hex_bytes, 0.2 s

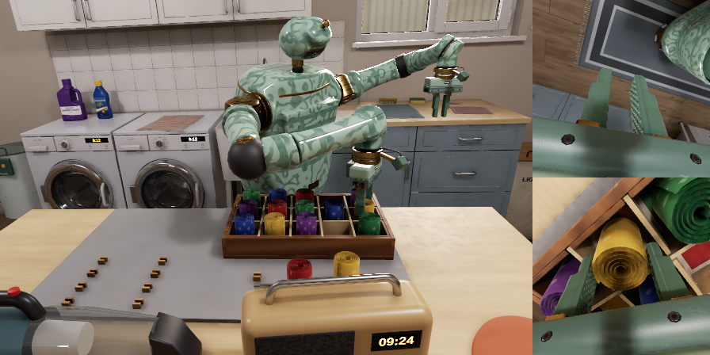R 226 419 830, 0 100 -1, -52 -1 -85, 49. L 583 291 1258, 0 100 0, -100 0 -3, 20. Base. Camera 504, -2 37 93, 100 4 0

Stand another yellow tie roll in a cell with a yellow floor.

8008008008008008006BD800800800800800800D0F800800800
